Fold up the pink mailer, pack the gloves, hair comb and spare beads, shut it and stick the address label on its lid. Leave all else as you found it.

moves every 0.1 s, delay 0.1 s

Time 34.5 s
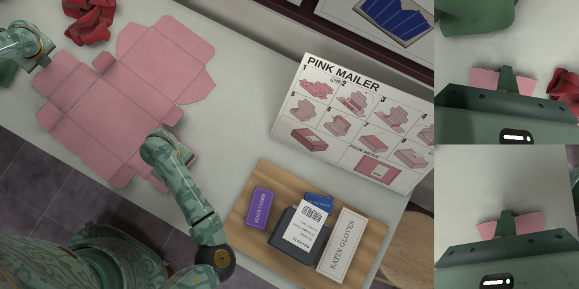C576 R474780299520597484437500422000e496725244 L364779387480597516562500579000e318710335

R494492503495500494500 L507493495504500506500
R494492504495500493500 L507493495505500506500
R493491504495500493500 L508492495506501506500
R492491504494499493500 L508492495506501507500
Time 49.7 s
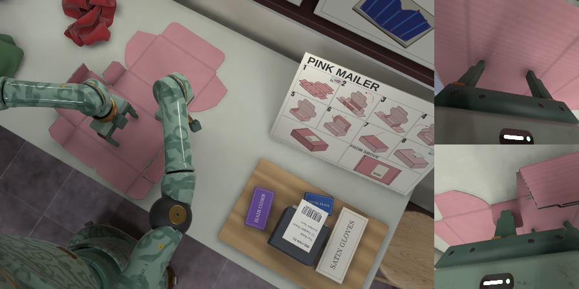C576 R467772342492599505441499419000e473714267 L430781333518598489551500586089e348716335

R485520512505500506500
R489519508504500505500
R494515505
R498508503501500501500
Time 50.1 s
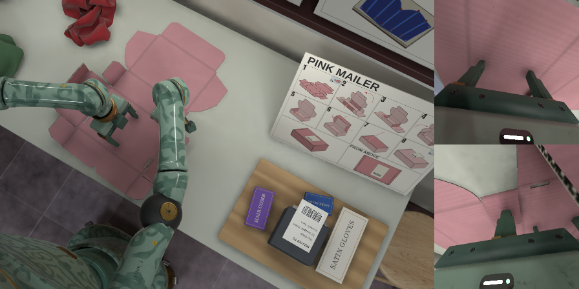C576 R461780346483598512442500419000e467717269 L430781333518598489551500586089e348716335

R500500501
R504483498499500498500
R508463493497500496500
R510452485496500494500
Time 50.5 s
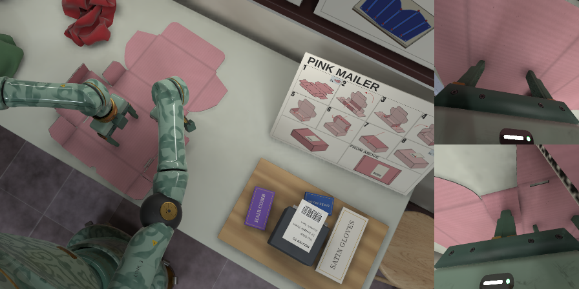C576 R462776346485598511442500419000e467717269 L430781333518598489551500586089e348716335

R507455477496500494500e532486489
R495471468496500496500
R481489459497500497500
R473498455497500498500
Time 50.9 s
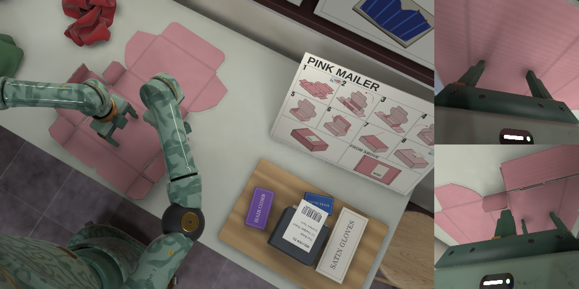C576 R461761336492599507441501419000e480712264 L430781333518598489551500586089e348717335

R472500454497500498500
R473500454
R473500454497499499500
R472500454497500498500
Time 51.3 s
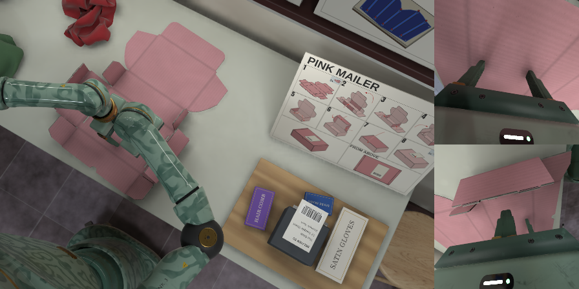C576 R449761318495600505441501419000e490714256 L430781333518598489551500586089e348717335

R474500455497500498500
R486500455497500498500
R501500456497500498500
R517501457497500499500
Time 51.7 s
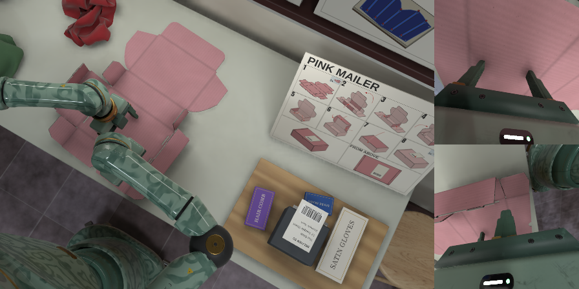C576 R441760299498600503442501419000e495712252 L430781333518598489551500586089e348717335

R527504460497500498500e526501467
R530513468497500497500e520509469
R526524478497500497500
R516534489497500498500
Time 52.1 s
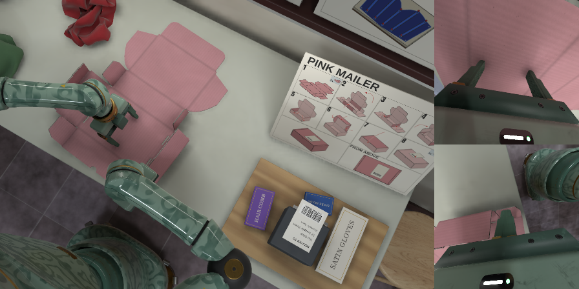C576 R451764285501600500442501419000e504713240 L430781333518598489551500586089e348717335

R505536497
R496524503501500501500
R492507506502500502500
R490494507502500502500
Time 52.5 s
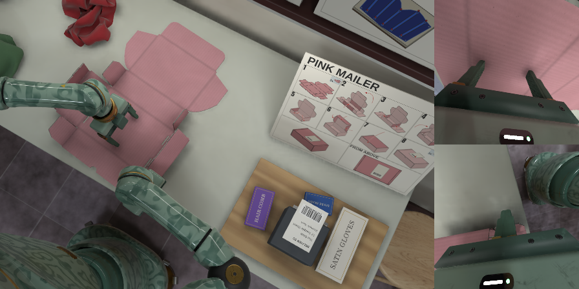C576 R452776284501600499442500419000e504721236 L430781333518598489551500586089e348717335

R488488508
R486487509
R485489511
R483491512
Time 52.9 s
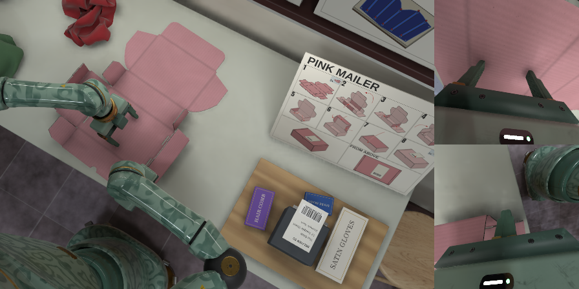C576 R447771287500600500442500419000e502719240 L430781333518598489551500586089e348717335

R481493513
R480499515502500503500
R479505516505500507500e489517505
R478511516506500508500e488526500
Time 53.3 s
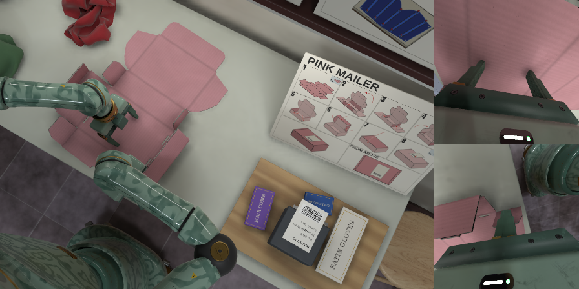C576 R439770293497600502442500419000e497717248 L430781333518598489551500586089e348717335

R477515516506500508500
R480519514505500507500
R484521511505500507500
R489519508504500505500
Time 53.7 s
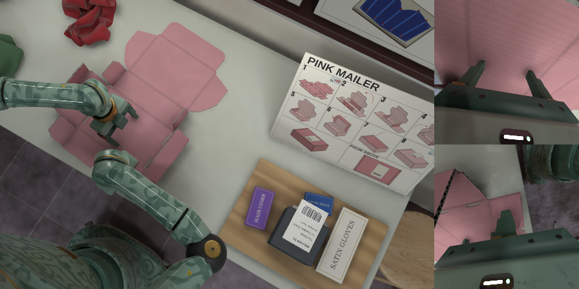C576 R430776299487599509442499419000e492728248 L430781333518598489551500586089e348717335

R494515505503500503500
R497508502
R499505501
hold
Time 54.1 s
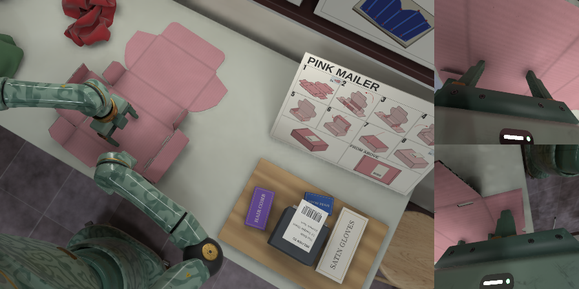C576 R428780301484598512442500419000e490733246 L430781333518598490551500586089e348717335

hold
L501495498
L498485499500500500460
L482475502501501501460
L465471502502502503460
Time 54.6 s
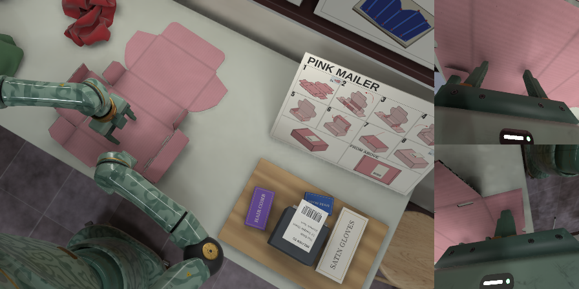C576 R428780301483598512442500419000e490733246 L429777333517598490552500586060e348715335

L456471502503502504460
L455472502503502505464
L454475500503502506500
L452478498503503506500
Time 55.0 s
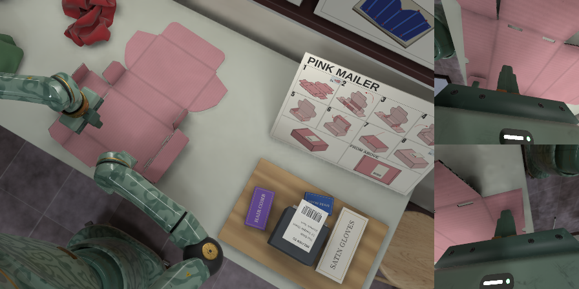C576 R428780301483598512442500419000e489733246 L412765334512599494554499584000e334707338

L450482497502503506500
L449485496502502506500
L449491501502502506500
L452497508503502506500
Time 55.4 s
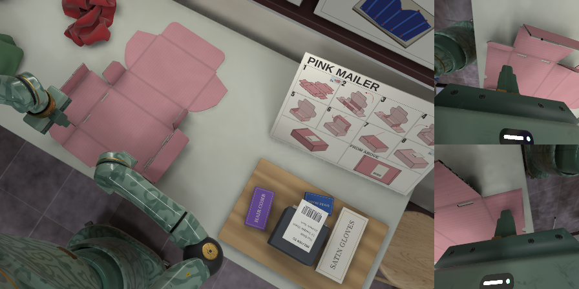C576 R428780301483598512442500419000e490733246 L391758332505600498557499582000e318700336

L464507511502502506500
L478516510502501505500
L491525506
L499527501
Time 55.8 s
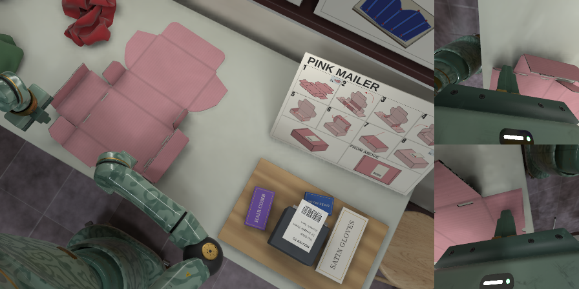C576 R428780301483598512442500419000e489733246 L378762336498600501558500581000e307700333

L506518496499500499500
L510506493498500498500
L514498490499500498500
L517497488499500498500
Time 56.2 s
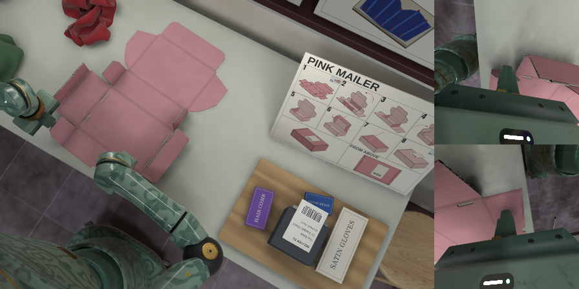C576 R428780301483598512442500419000e489733246 L381768334499600500558501581000e309704333

L520500487498500496500
L521505486496500494500
L522512485494500492500
L523516484494500492500
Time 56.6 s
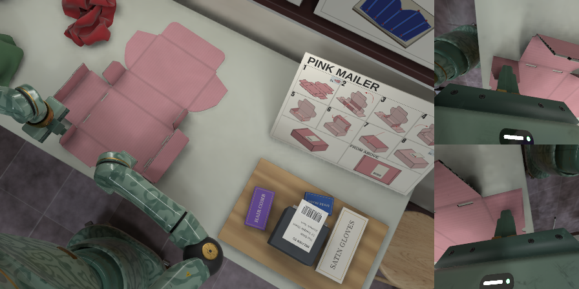C576 R428780301483598512442500419000e489733246 L389769328505600496558500581000e314705335

L520519486495500493500
L516521489496500493500
L510519493497500495500
L506515496498500497500
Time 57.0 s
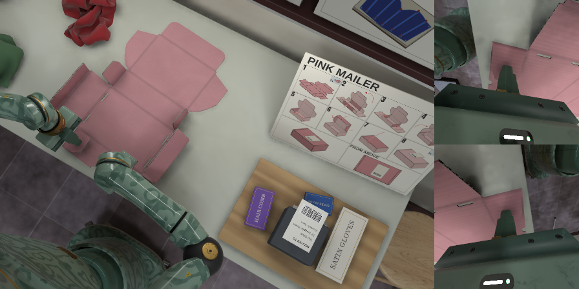C576 R428780301483598512442500419000e489733246 L397777323515598489558500581000e317712334

L503508498
R500501500 L500500500
R504485498499500499500 L496482502501500501500
R508465496498500497500 L492462506502500502500
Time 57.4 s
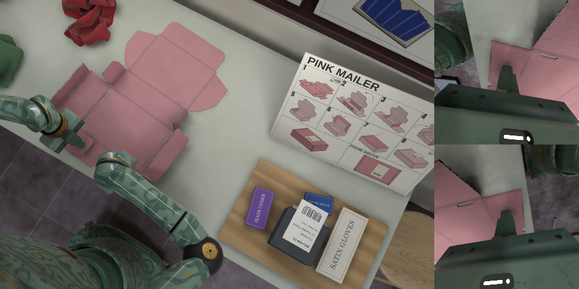C576 R428780301483598512442500419000e490733246 L398779322516598488558500581000e317714334

R511452492497500496500 L489450507503500503500
R513452491497500496540 L492452508502500503540
R517463496498500495540 L513471512498500499540
R519477501499500494540 L536491515494500494540
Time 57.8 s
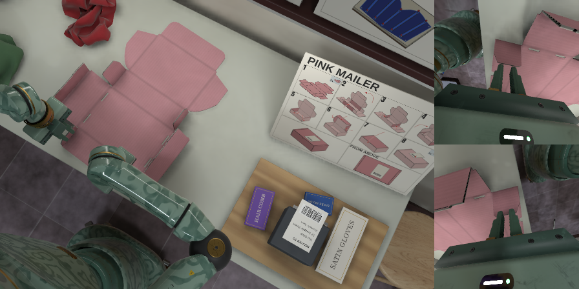C576 R433762299489599509441501419028e494719250 L395760325514599491558499581030e315704335

R515492497499500494540 L548502514493500491540
R509503491499500494540e503498498 L551504511493500489540
R504513489499500494531 L551507505493500488520e532515502
R503519493499500495500 L551511499493500488500
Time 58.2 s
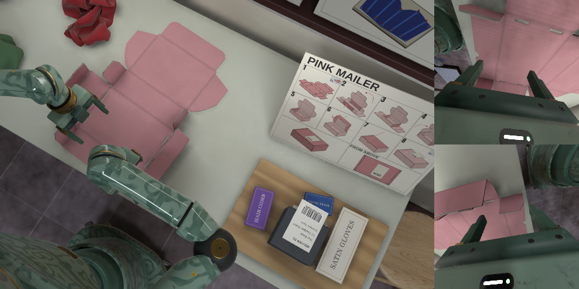C576 R438760297497600508442505419106e497713250 L415761331526595481558501581100e326707337

R503523498500500495500 L551513495493500489500
R503523501500500495500 L550516492493499489500
R502515500500500496500 L544522486493499489500
L536527481493500489500
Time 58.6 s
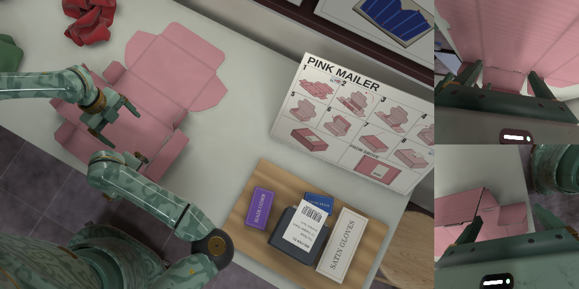C576 R439769296504600507442508419110e495717250 L436767328539587471558501581100e340715336

L521519485496500492500
R500499500
L501500499
hold
